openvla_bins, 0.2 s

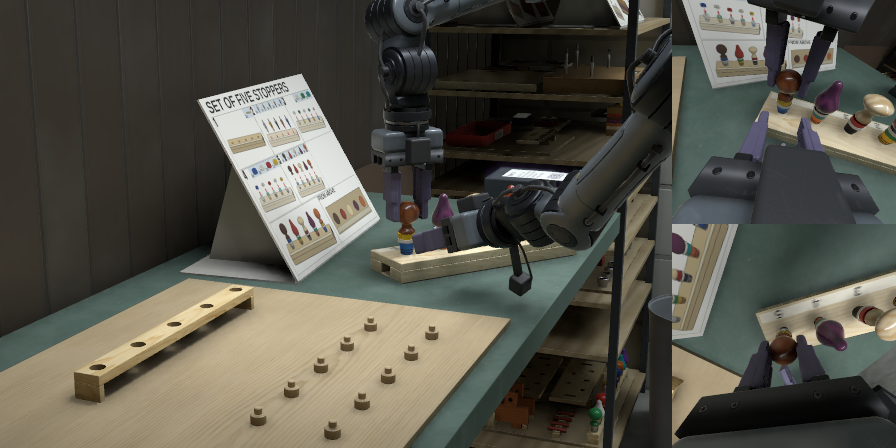R 105 -19 1542, 1 97 23, 92 -10 37, 36. L 144 23 1505, -57 18 80, 79 -15 59, 43. Base. Camera 439, -1 -97 -23

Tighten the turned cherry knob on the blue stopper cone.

127 128 128 129 207 147 0 128 128 128 128 128 128 117 128 128 128
